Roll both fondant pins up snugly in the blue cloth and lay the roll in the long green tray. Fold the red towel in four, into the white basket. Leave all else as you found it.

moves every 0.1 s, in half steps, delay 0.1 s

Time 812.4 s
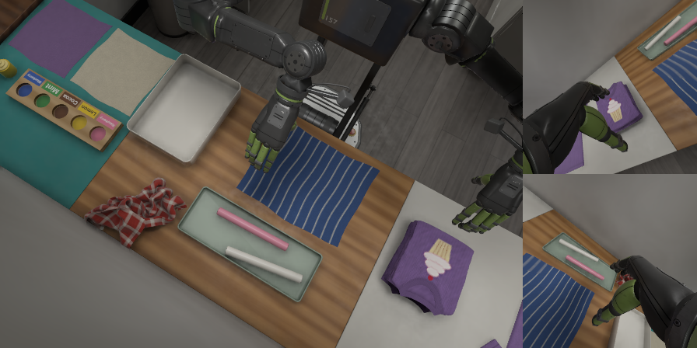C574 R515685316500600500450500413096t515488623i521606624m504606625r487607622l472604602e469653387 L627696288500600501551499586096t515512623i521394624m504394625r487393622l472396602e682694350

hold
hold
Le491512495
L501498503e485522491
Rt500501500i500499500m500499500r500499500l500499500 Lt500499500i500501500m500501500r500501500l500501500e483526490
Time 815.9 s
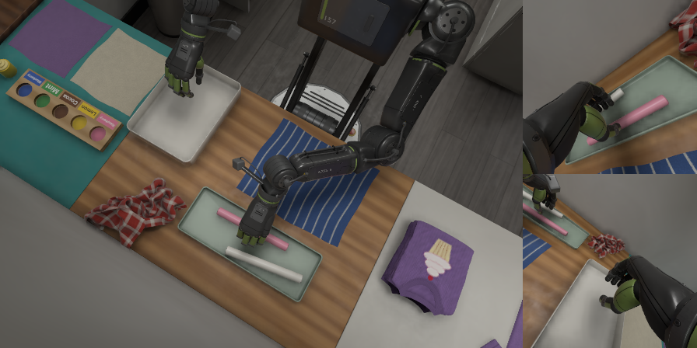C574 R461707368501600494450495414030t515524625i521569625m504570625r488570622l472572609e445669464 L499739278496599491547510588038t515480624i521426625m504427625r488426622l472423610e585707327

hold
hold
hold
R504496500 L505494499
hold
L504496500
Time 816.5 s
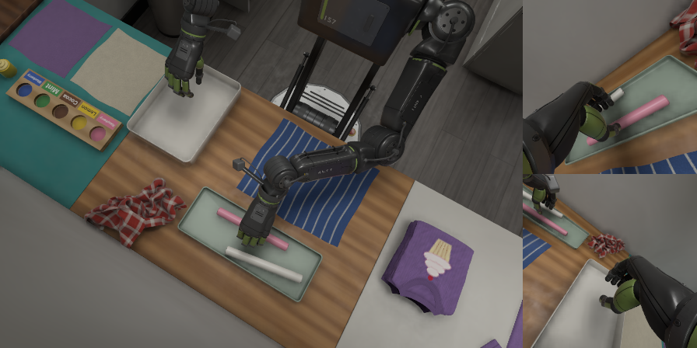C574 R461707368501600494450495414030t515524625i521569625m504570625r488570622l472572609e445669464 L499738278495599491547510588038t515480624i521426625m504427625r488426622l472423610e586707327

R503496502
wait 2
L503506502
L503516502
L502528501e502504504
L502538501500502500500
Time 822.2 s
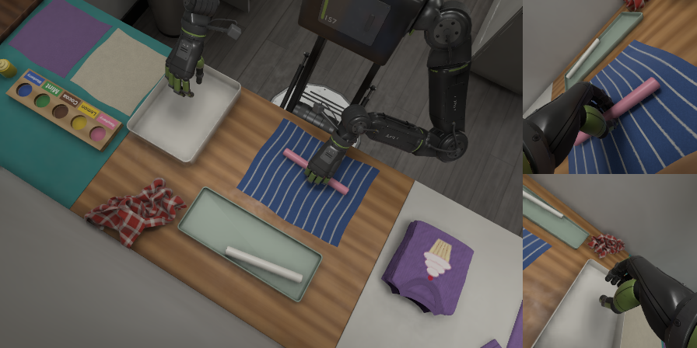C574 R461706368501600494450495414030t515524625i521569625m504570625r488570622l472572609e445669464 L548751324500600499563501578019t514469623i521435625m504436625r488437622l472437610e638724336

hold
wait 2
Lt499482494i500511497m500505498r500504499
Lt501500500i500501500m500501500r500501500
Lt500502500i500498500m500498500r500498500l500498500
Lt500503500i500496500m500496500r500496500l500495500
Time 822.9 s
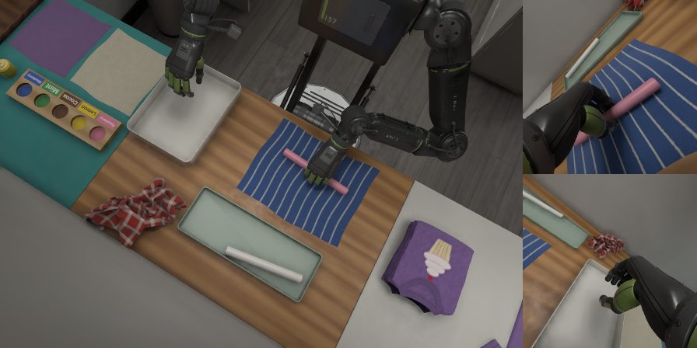C574 R461707368501600494450495414030t515524625i521569625m504570625r488570622l472572609e445669464 L548752324500600499563501578021t515471624i521435625m504435625r487437622l472437610e638724336

Lt499509500i500490500m500490500r500487499l500486500
Lt500510500i500490500r500489499
Lt500507500i500495500m500495500r500493500
Lr500499500
L502496501i500502500
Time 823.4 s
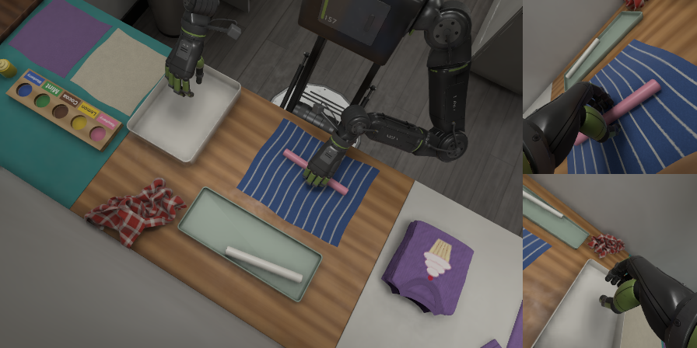C574 R461707368501600494450495414030t515524625i521569625m504570625r488570622l472572609e445669464 L548751324500600498563502578041t515481624i521425625m504426625r487425622l472423610e638724336

L502494501
L502484501
L502470501
L499456495499498502500
L491448481
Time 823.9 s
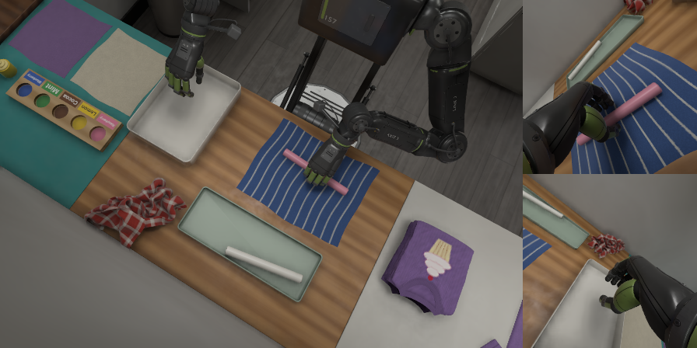C574 R461706368501600494450495414030t515524625i521569625m504570625r488570622l472572609e445669464 L548747324499600498563502578040t515481624i521426625m504426625r487425622l472423610e637723335

L476452458499494502500
L462464431499490502500e453478470
L451476410497486501500
L441484395496484502500
L436488392495484504500
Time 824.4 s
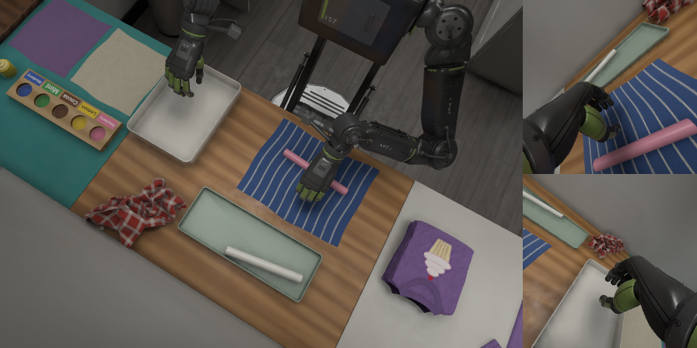C574 R461707368501600494450495414030t515524625i521569625m504570625r488570622l472572609e445669464 L536737304498600497555504584040t515481624i521426625m504426625r487425622l472423610e623718327

L436488388495484504500
L438488389494484503500
L438490389494484503500e422460482
L439492392495484504500
L441494395496484502500
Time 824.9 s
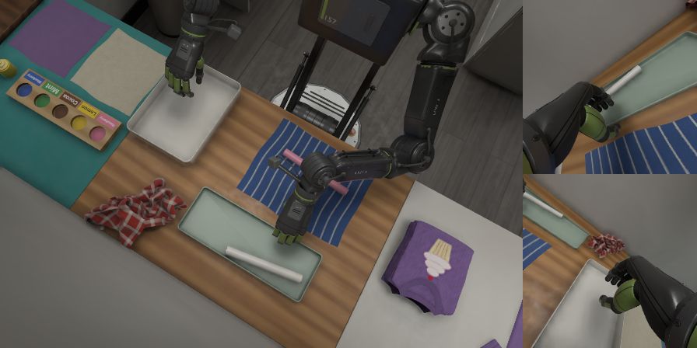C574 R461707368501600494450495414030t515524625i521569625m504570625r488570622l472572609e445669464 L521735276497600493543508590040t515481624i521426625m504426625r487425622l472423610e606711323

L447500408496488502500
L456508425495492501500
L470512445
L483512466496498502500
L492508482
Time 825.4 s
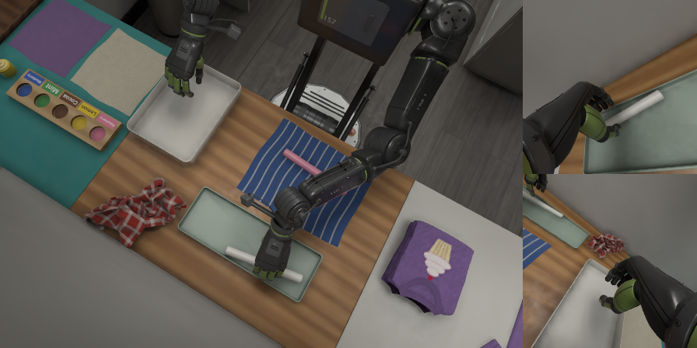C574 R461707368501600494450495414030t515524625i521569625m504570625r488570622l472572609e445669464 L508736256497600491535510593040t515481624i521426625m504426625r487425622l472423610e585699323

hold
hold
hold
hold
hold
L502506501
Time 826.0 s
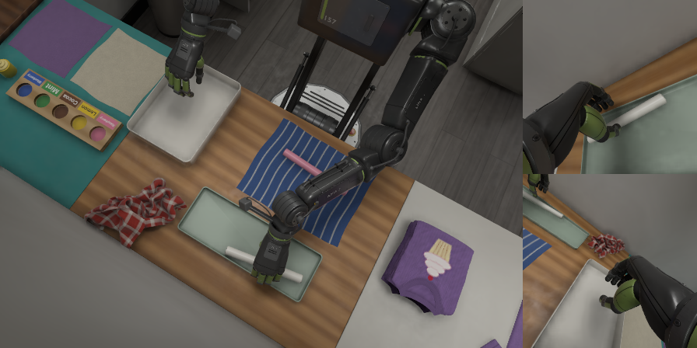C574 R461706368501600494450495414030t515524625i521569625m504570625r488570622l472572609e445669464 L508737254496599490535511593040t515481624i521426625m504426625r487425622l472423610e583697323

L502516501
L502528501500502500500
L502536501
L502540504
L503538506
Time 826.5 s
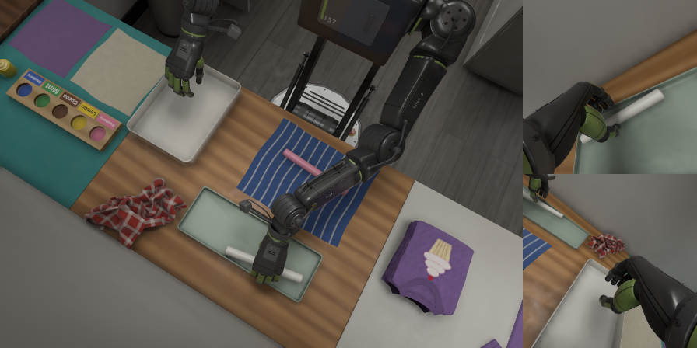C574 R461707368501600494450495414030t515524625i521569625m504570625r488570622l472572609e445669464 L507744254496599490536511593040t515481624i521426625m504426625r487425622l472423610e582699325

L503528506
L503518502
L502508501
hold
hold
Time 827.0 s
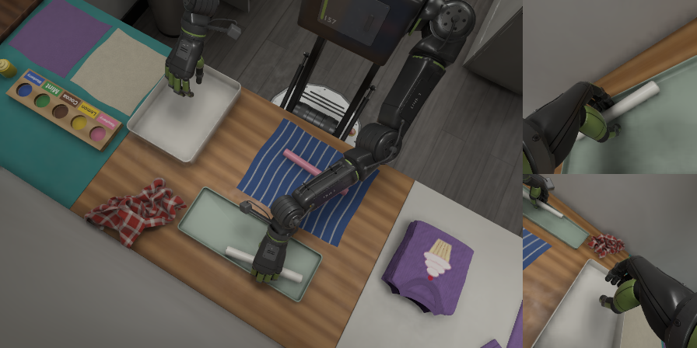C574 R461707368501600494450495414030t515524625i521569625m504570625r488570622l472572609e445669464 L507751255496599490536511593040t515481624i521426625m504426625r487425622l472423610e581701326

L504498500
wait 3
L506496501
hold
hold
L502498501
hold
R506500501t500496500i500504500m500503500r500503500l500504500 Lt500489500i500511500m500511500r500512500l500510500
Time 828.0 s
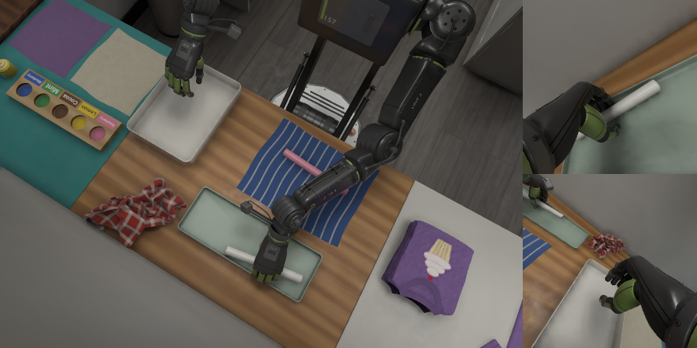C574 R461707368501600494450495414030t515524625i521569625m504570625r488570622l472572609e445669464 L508751254496599490536511593040t515481624i521426625m504426625r487425622l472423610e582702326

R513506501
R525514501r500503500l500503500 Lt500489500i500511500m500511500r500511500l501511499
R537522501503500499500 Lt500497500i500496500l501506499
R547530500504502498500 Lt501493498i500503499m500501499r500502499l500505500
R553536501504502498500 Lt503476492i499512496m501504498r501504499l500503500
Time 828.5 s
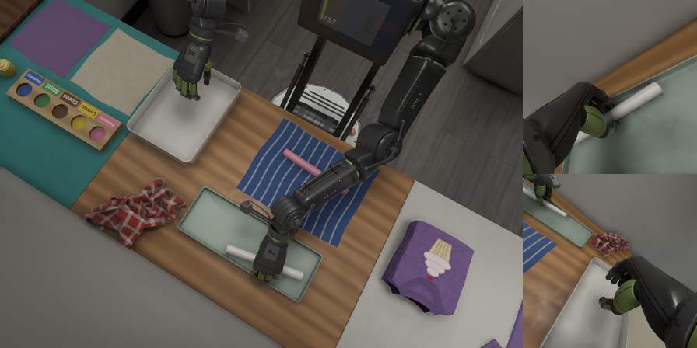C574 R467711368501600495449496414037t515521625i521573625m504573625r488573622l472575609e445670462 L508750255496599490536511593023t515473625i521434626m504436626r487437622l473436609e582702326

R555538502 L502496501t505462482i499522492m501509495r501506498
R556538500503500499500 L502492501t504461481i499523491m501512495
R553536501504500498500 L502482504t504461480i499525490m500513494r500506498l500502500
R550532502e498510457 L505466503t503462481
R541526501503500499500e498508464 L506452510m501513495e514490488
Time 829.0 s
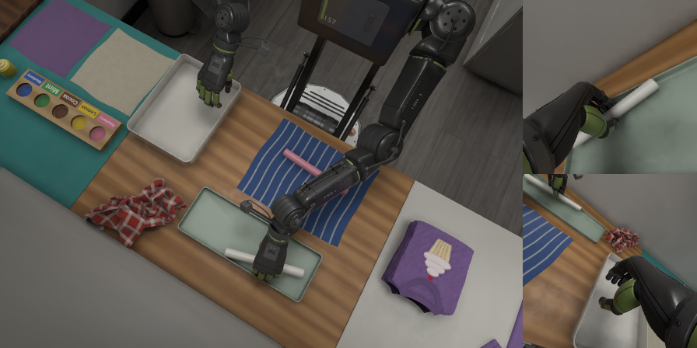C574 R481721369503600498449500414037t515521625i521573625m504573625r488573622l472575609e443674452 L508749255496599490536511593018t516469623i518435625m503436625r487438622l472439609e582702326

R528516500 L508444521500502500500t503463482
R518508501 L511448541501504498500t501465483m502511496
L512466565503506499500t500467484i505525491m501510496
L513480589503508499500t499468485i505524491r501501500
L517494605504510498500t499469487i503523492
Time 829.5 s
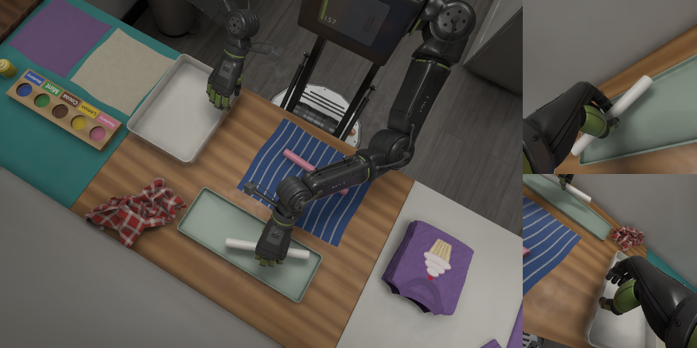C574 R486725369503600499448501414037t515521625i521573625m504573625r488573622l472575609e443676446 L510737269497600491540510591018t517469623i521435626m504437625r487440621l472440609e592706324

R503498499 L518500615504512498500t498470488i500520493m500509497
L519502618505512499500t499472489i499518494e532536512
L516502619505512499500t499474490i500517494m500508497r500503499e525530513
L516502619504512498500t499475491i499515495e516530516
L516502621505512496500t499477492i499514496m500507497e509530519
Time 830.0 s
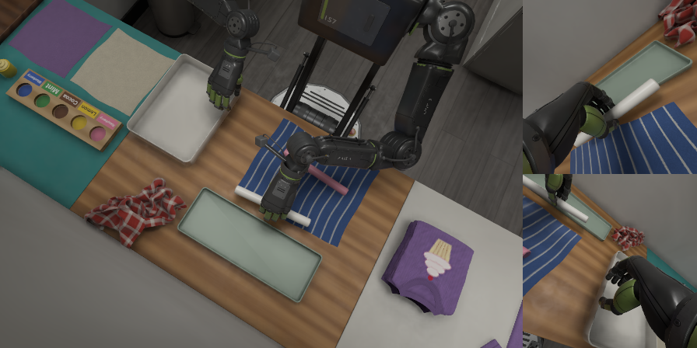C574 R486725369503600499448501414037t515521625i521573625m504573625r488573622l472575609e443676446 L514738300497600494550507586019t515471624i521436626m504437626r488438622l472440609e601716327

L516504619506512497500t499478492e504528521
L514502613505510499500i500513496e498526522
L514502606504510498500i500513495r500503499e496524523
L512502586504508498500t499477492i500514495e493518519
L508500561503506499500t500475491
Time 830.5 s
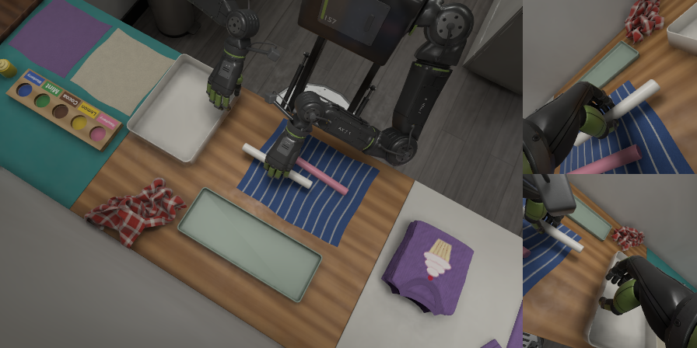C574 R486725369503600499449500414037t515521625i521573625m504573625r488573622l472575609e443676446 L517739327499600497557503582019t515471624i521437626m504437625r487438622l472440609e601722332

L506498534503504499500t500473490i499515495m501508497r500504499
L502498515t500472489i499516494
hold
Lm500508496
Lt501472489
Lt501471489
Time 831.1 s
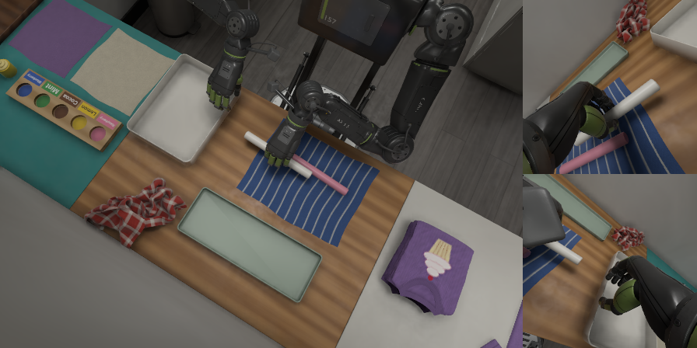C574 R486725369503600499448501414037t515521625i521573625m504573625r488573622l472575609e443676446 L518739333499600499559501581019t514471624i520437625m504437625r487438622l472440609e600723334

Li500517494
Lt501470488r501505498
L502498501
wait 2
Lt501471488r500504499
B499501500
B495507500
B488519500
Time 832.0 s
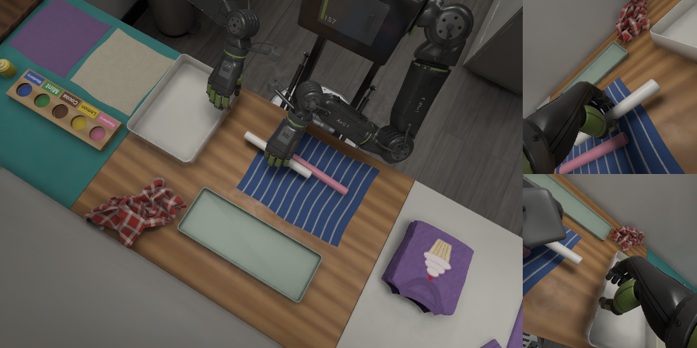C574 R486725369503600499448501414037t515521625i521573625m504573625r488573622l472575609e444676446 L518739333499600499559501581019t514471624i521437625m504437625r487438622l472440609e601723334

B479532499
B473542499
B470546499
B470544499
B474538499
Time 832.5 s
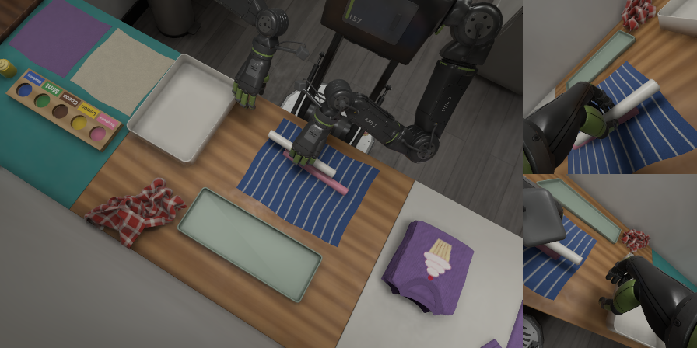C574 R507724370503600498449500414037t515521625i521573625m504573625r488573622l472575609e464676446 L539739334499600499559502581019t514471624i521437625m504437625r487438622l472440609e621723335

B482527499
B491515500
hold
R491502499
hold
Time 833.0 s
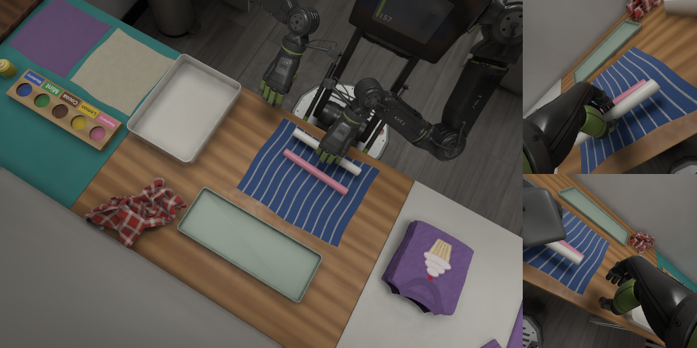C574 R522725371503600499448500414037t515521625i521573625m504573625r488573622l472575609e479676449 L554739336499600499559502580019t514471624i521437625m504437625r487438622l472440609e635723336

hold
hold
hold
L503498499
hold
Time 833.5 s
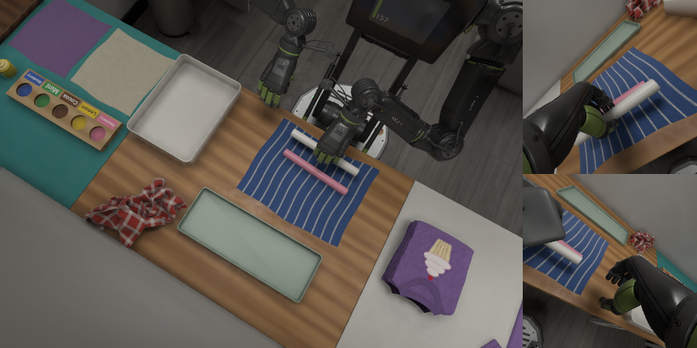C574 R521725371503600499448500414037t515521625i521573625m504573625r488573622l472575609e479676449 L553739335499600499559502580019t514471624i521437625m504437625r487438622l472440609e635723336

hold
L502498501t502472489
L504506500
L505516499
L505528499
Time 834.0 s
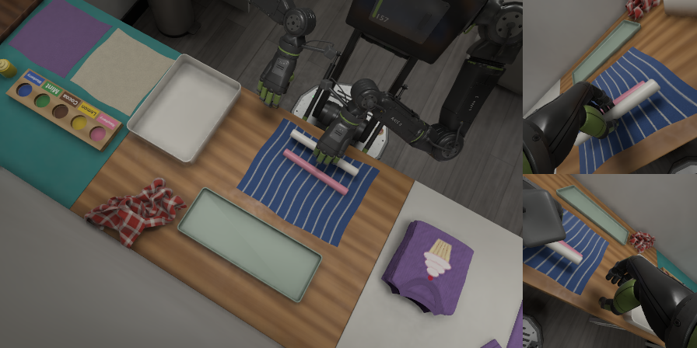C574 R521725371503600499448501415037t515521625i521573625m504573625r488573622l472575609e479676449 L553740335499600499559501580019t515471624i521437625m504437625r487438622l472440609e635724336

L504538498
L504540498499498502500
L504536500
L504524500
L503514499
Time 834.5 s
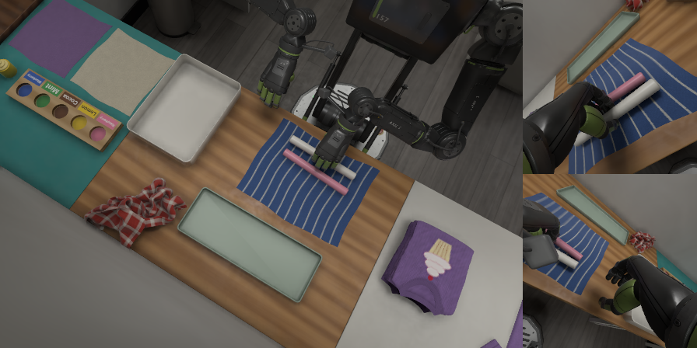C574 R521725371503600499448501414037t515521625i521573625m504573625r488573622l472575609e479676449 L553750335499600499559502581019t515471624i521437625m504437625r487438622l472440609e639727339

hold
hold
hold
L502498501500500500500t500485496i500509497m500504499r500502499
Lt499500500i500501500m500501500r500501500
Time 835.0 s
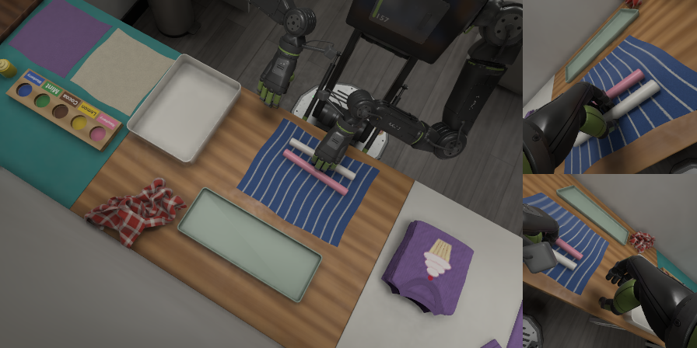C574 R521725371503600499448501414037t515521625i521573625m504573625r488573622l472575609e479676449 L553752335499600498559502581019t515471624i521437626m504437625r487438622l472440609e640728339

Lt500502500i500498500m500498500r500498500l500498500
Lt500504500i500496500m500496500r500495500l500495500
Lt500507500i500490500m500490500r500487500l499487500
Lt500507500r500489500l499487500
Lt500504500i500495500r500493500l500490500
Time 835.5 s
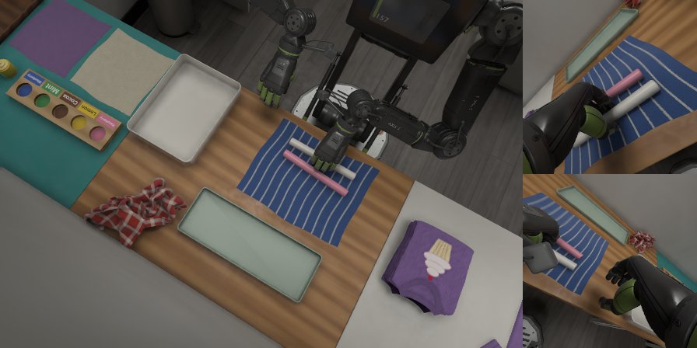C574 R521725371503600499448501414037t515521625i521573625m504573625r488573622l472575609e479676449 L553752335499600498559502581028t515476624i521432626m504433625r487433622l472435609e640728339

hold
hold
hold
hold
L502494501
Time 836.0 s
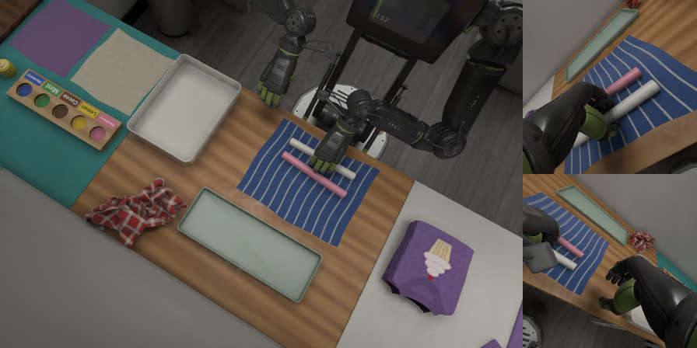C574 R521725371503600499448501414037t515521625i521573625m504573625r488573622l472575609e479676449 L553752335499600498559502581038t515480624i521427626m504427625r487426622l472425609e640728339

R504498500 L503486502
R505500499 L502472504
R511504493 L510462503
R518510485 L521456501
R529518475 L538462495502498501500e519488483
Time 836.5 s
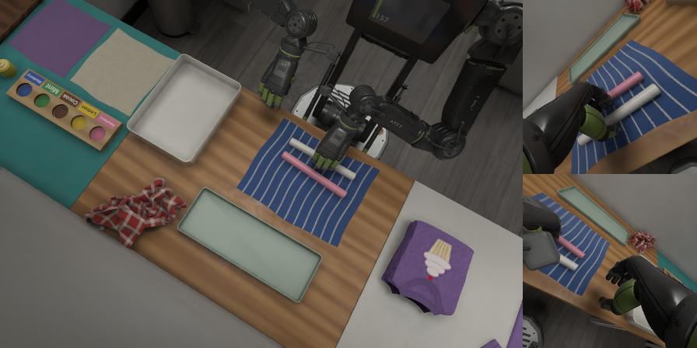C574 R522726370503600498448500415037t515521625i521573625m504573625r488573622l472575609e479677447 L554746335499600498559502581038t515480624i521427626m504427625r487426622l472425609e639727339

R540526468 L561474487502496501500
R543532467 L582488479502494501500
R539536470 L598498476504492500500
R529540478 L600502476504492500500
R517542487 L594504479504494500500e600488499
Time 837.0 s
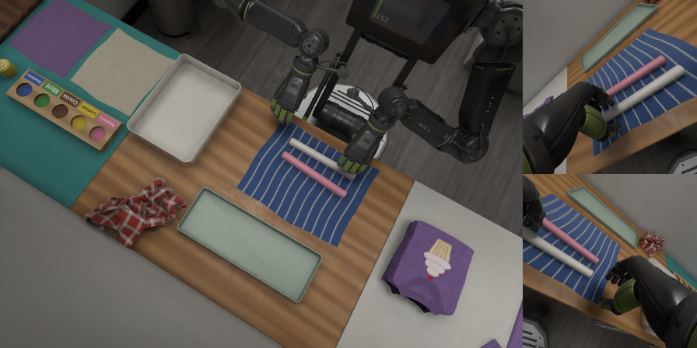C574 R532736361503600499448501414037t515521625i521573625m504573625r488573622l472575609e482685430 L577742330498600501554500584038t515480624i521427626m504427625r487426622l472425609e659725336

R509540493 L576504482502496501500e586482500
R503528499 L552502487500496500500
R502516501 L529500494
R499506502 L512498500
hold
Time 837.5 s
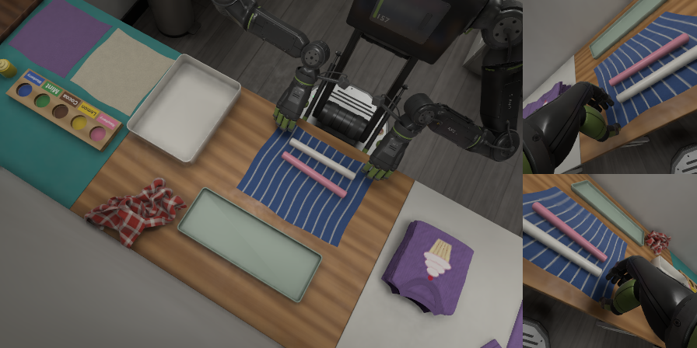C574 R533743360503600499448501414037t515521625i521573625m504573625r488573622l472575609e483689429 L589742327497600502552500586038t515480624i521427626m504427625r487426622l472425609e673722336

hold
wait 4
R502498501 L499500502
hold
hold
hold
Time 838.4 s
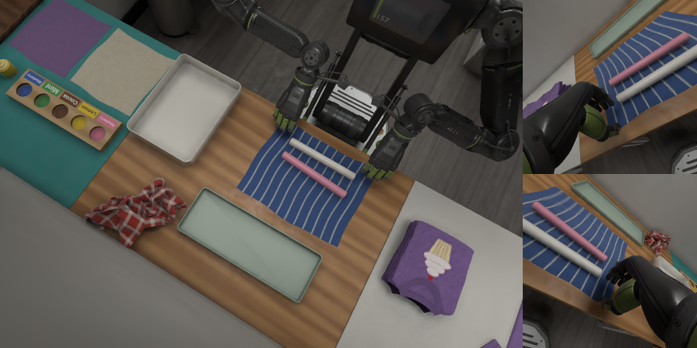C574 R533743360503600499448501414037t515521625i521573625m504573625r488573622l472575609e483689429 L589743327498600502552499586038t515480624i521427626m504427625r487426622l472425609e673723336

R501504503 L502504501
R500512504500498500500 L499512502
R498522508 L496522502500498500500
R498530508499498502500 L495528501499498502500
R498534508 L495532501
R500532504 L497534501
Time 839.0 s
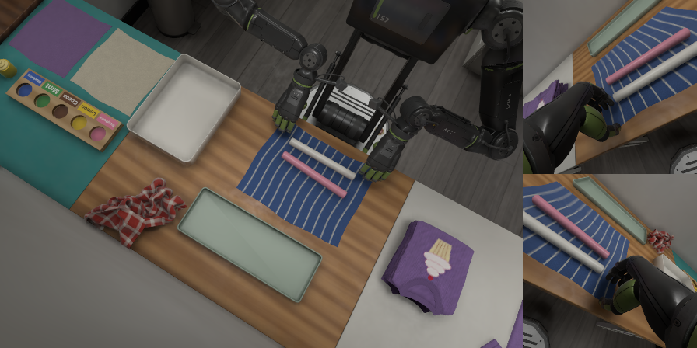C574 R533747362503600499449500414037t515521625i521573625m504573625r488573622l472575609e483691431 L588747327497600502551500586038t515480624i521427626m504427625r487426622l472425609e674724338

R501526503 L499526502
R502516501 L502516501
R500506500 L502508501
L502504501500498500500
Rt500501500
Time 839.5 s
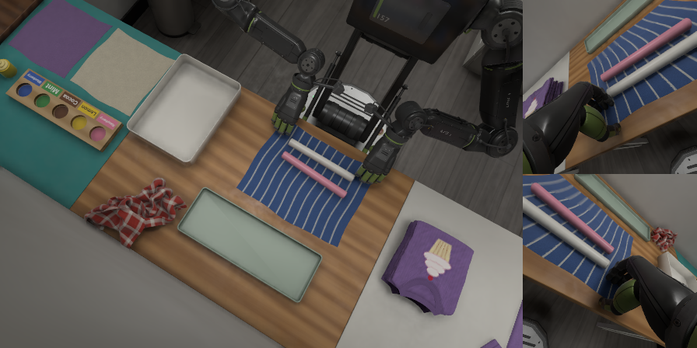C574 R533753362503600498449500414037t515520624i521573625m504572625r488573622l472575609e484693432 L587753327496600501551501586038t515480624i521427626m504427625r487426622l472425609e675726340

Rm500501501 L502504501m500500501
Rt500506500i500495500m500496500r500495500l500495500 Lt500495501i500506500m500504501r500505500l500505500
R501506503 L502506501t500495500m500504500
R501508503m500495500r500494500l500495500 L502508501i500506500m500505500r500505500l501505500
Rt500506500i500495500m500496500r500494500l500495500 Lt500493500i500506500m500505500r500505500l501505500
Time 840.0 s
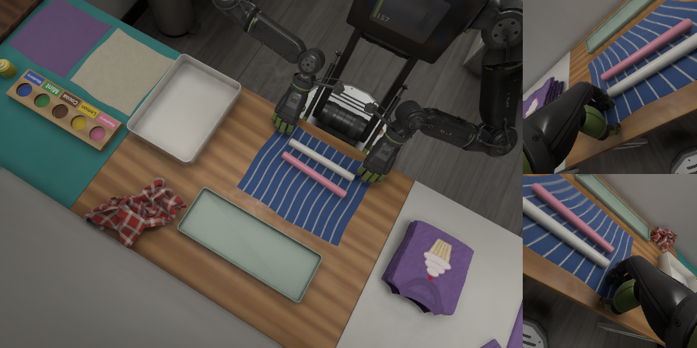C574 R533753362503600498450500414031t514522625i521568625m504569625r488568622l472571609e484693432 L587753327496600501550501586032t515478625i521433626m504430625r487431622l472429609e675726341

R498508499t501506500i500495500m500496500r500494500l500495500 Lt500494500i500506500m500505500r500505500l500505500
Rt501506500i500495500m500495500r500494500l500495500 Li500506500m500505500r500505500l500505500
R497508498499500502500t501508499i500495500m500495500r500494500l500495500 Lt500492500i500506500m500505500r500505500l500505500
Rt501508499i500495500m500495500r500494500l500495500 Lt500492499i500506500m500505500r500505500l500505500
Rt501509499i500495500m500495500r500494500l500495500 Lt500491499i500507500m500505500r500505500l500505500
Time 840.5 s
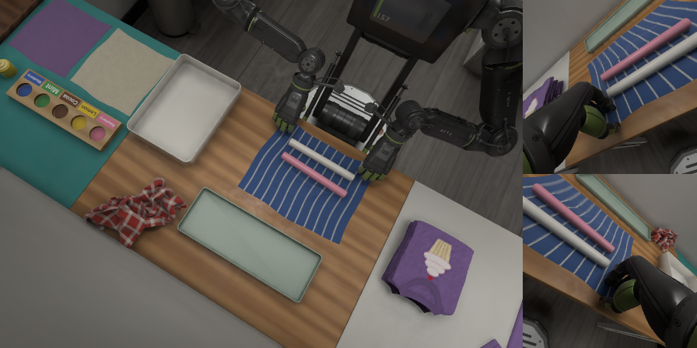C574 R533752362503600498450500413024t514523625i521562625m504563625r488560622l472564609e484693432 L587753328496600502550500586023t515477625i521441626m504436625r487438622l472436609e675726341

Ri500495500m500495500r500494500l500494500 Lt500489499i500507500m500505500r500505500l500505500
Rt500508499i500495500m500495500r500494500l500494500 Li500507499m500505500r500505500l500505500
Rt500508500i500495500m500495500r500494500l501494500 Lt500491499i500507498m500505500r500505500l500505500
Ri500494500m500495500r500494500l501494500 Lt500490499i500506498m500506500r500506500l500505500
Rt500508500i500494500m500495500r500495499l500494500 Lt500491499m500506500r500506500l500506500
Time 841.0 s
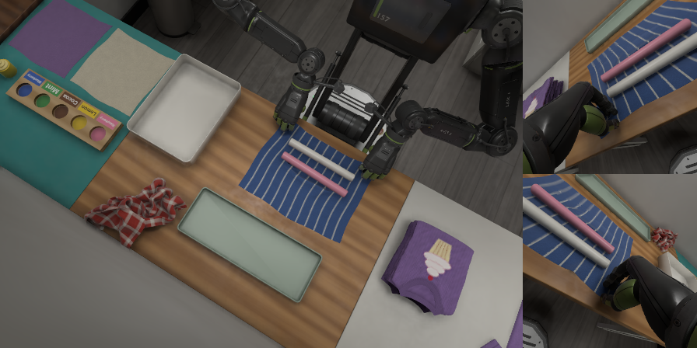C574 R533752362503600498450500413011t515529625i521554626m504556625r487551622l472555609e484693432 L587753328496600502550500586008t515470625i521451625m504443626r487445622l472444609e675726341

Rt500510499i500494499m500495500l500495500 Lt500491499m500506500r500506500l500506500
R497508498t500511499i500495499m500495500 L501508498t500491499m500506500r500505500
R497506498t500512499m500495500 L501506498t500491499m500506500
R497504498t500512499m500496500 L501504498t500491499
R497502498t500512499 L501502498t500491499i500497501
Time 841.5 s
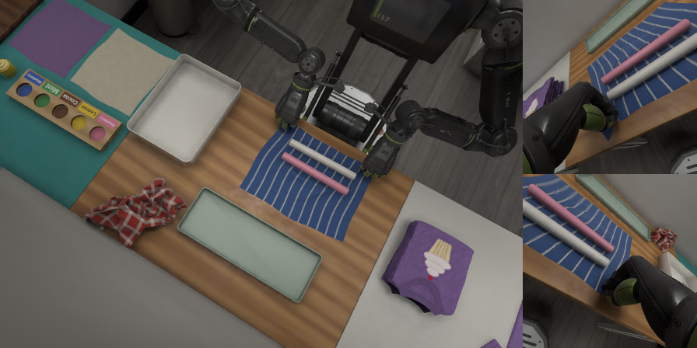C574 R533752362503600498450500413000t515536626i521547625m504548626r487547621l472549609e484693432 L587753327496600501550501586000t515463626i521453624m504451626r487453622l472451609e675726341

R498500499i500499500 L502500501t500491499m500500499
R497498501t502523491i499490496m500495497 L502498501t501488496i499503499m500503498
R498492499t505540481i497481491m501491494 L501492498t503472487i498513494m501508495
R499482497500500500500t507548471i496475486m502487492 L499482497t506457476i497523488m502513493
R499470495t507545473m502488493 L498472496t507456473i497526486m502512493
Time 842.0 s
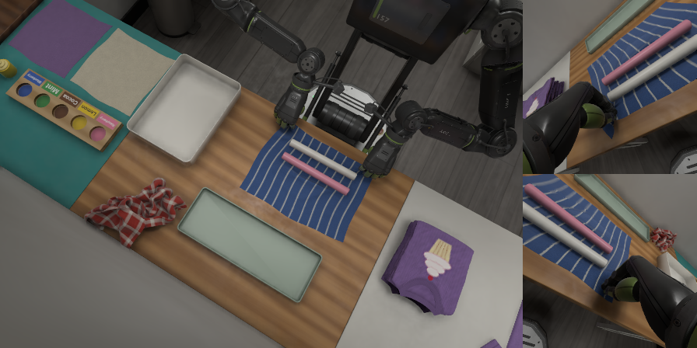C574 R532751362503600498450500414000t513545625i522547625m503546625r487547621l472549609e484693432 L587752327497600502550500587000t514455624i520448626m504454625r487453622l472451609e675726340

R497464494t508542474 L498464496501500498500t507458475
R498470496501500498500 L498468496
R499478497t502495501i499503501m500503500r500504500l500504500 L498476496t507464476
R500488500 Lt501508503i499501500m501498501r500498500
L502494501t501510503i499500500m501496501r500496500l501496500
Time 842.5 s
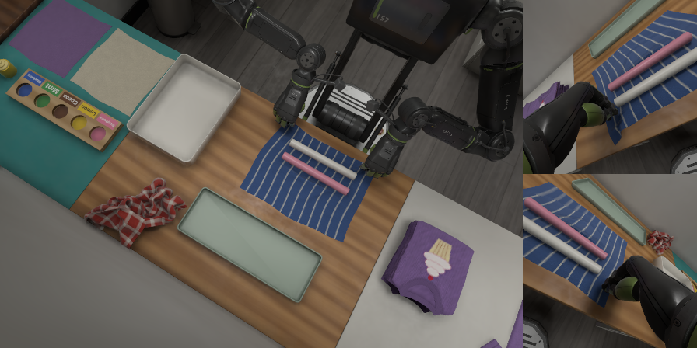C574 R532745360504600499450501414000t513546624i522550626m504549626r487549621l472551609e483690431 L586745325498600502550499586000t514447622i522450625m503454625r487453622l472451609e671724337

Rl500501500 Lt501509502m501496500
Rt502504498i500497498m500500499 Li498503499l500497500
Rt502503498 Lt500506501i499502500
Ri500497499 Lt501497498i499506498m499499501
Rt501501499i500498500 Lt500498498m499498501
